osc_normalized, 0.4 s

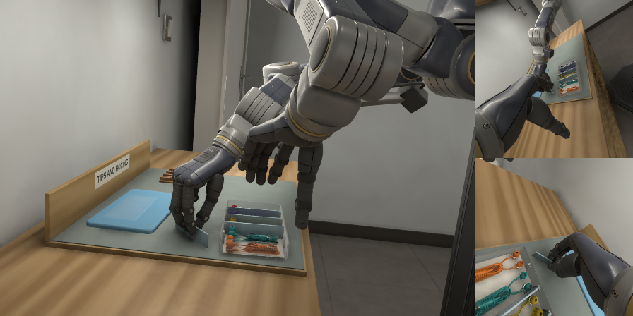R 494 252 36, 7 7 -100, 73 67 10, 0, tips 15 41 124, 23 53 125, 6 54 125, -9 40 59, -21 40 53. L 349 394 145, 8 -18 -98, -40 89 -20, 96, tips 15 12 123, 21 -106 124, 4 -106 125, -13 -107 122, -28 -104 102. Base. Camera 359 977 313, 9 -97 -21, -99 -11 8

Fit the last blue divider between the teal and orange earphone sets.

[0.006, 0.000, 0.029, 0.000, 0.000, 0.000, 1.00, 0.000, 0.000, 0.000, 0.000, 0.000, 0.000, 0.000, 0.000, 0.000, -0.005, 0.010, -0.011, -0.003, 0.007, -0.010, 0.000, 0.000, 0.000, 0.000, 0.000, 0.000, -1.00, 0.000, 0.000, 0.000, 0.000, 0.000, 0.000, 0.000, 0.000, 0.000, 0.000, 0.000, 0.000, 0.000, 0.000, 0.000, 0.000, 0.000, 0.000]
